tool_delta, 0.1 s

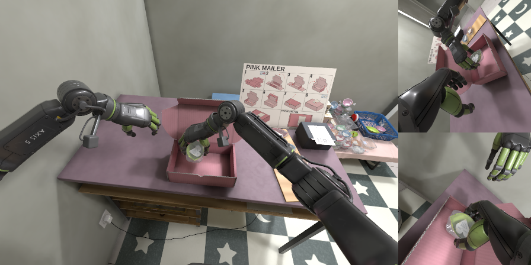R -13 520 407, -2 100 1, -99 -3 12, 59, tips 15 9 124, 21 83 125, 4 82 125, -13 79 122, -27 79 109. L -182 418 407, -8 94 34, -97 0 -23, 50, tips 15 -14 124, 21 -79 126, 4 -79 125, -13 -80 122, -28 -82 109. Base. Head 3 46. Camera 1430, 1 71 70, 100 -1 0

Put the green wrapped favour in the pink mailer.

R498512502499500497485t500510499i500493499m500498500r500498500l500500500 L500500500500500500501t500500500i500499500m500499500r500501500l500500500 B500500500
